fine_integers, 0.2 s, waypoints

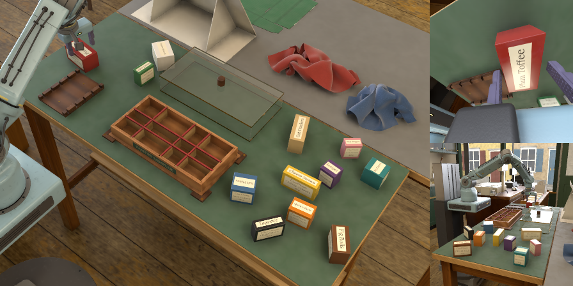R 554 246 64, 0 0 -100, 99 -16 0, 70. Base. Camera -273 -897 1219, 53 37 -76, 60 -80 3
55446,24621,6407,-23871,-20383,58,7006,0,0,0

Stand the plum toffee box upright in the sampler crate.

55534,24603,5307,-23924,-20427,-26,3005,1,-3,0
